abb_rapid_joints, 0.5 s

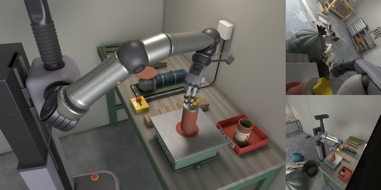R joints 132 4 31 58 140 115 -25, 510 -137 280, 0 0 -100, -69 -72 0, 65, tips 12 1 104, 20 79 106, 5 78 105, -9 34 55. Torso joints 755. Base. Camera 219 -713 803, 15 75 -64, 98 -19 0
MoveAbsJ [132.3,3.8,30.6,57.7,140.3,115.1,-24.6], vmax, fine, tool0;
g_MoveTo 65.1;
Set_thumb [12.1,0.6,104.2];
Set_index [20.1,78.6,105.6];
Set_middle [5.5,77.9,105.5];
Set_ring [-8.7,34.0,55.1];
Set_torso [754.5];
Set_base [0.0,0.0,0.0];

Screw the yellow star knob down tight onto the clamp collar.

MoveAbsJ [145.6,3.4,29.1,68.5,136.9,108.7,-36.9], vmax, fine, tool0;
g_MoveTo 65.3;
Set_thumb [12.2,0.1,104.2];
Set_index [19.6,78.4,105.0];
Set_middle [5.4,78.7,105.2];
Set_ring [-8.7,33.9,54.6];
Set_base [0.0,0.2,0.0];
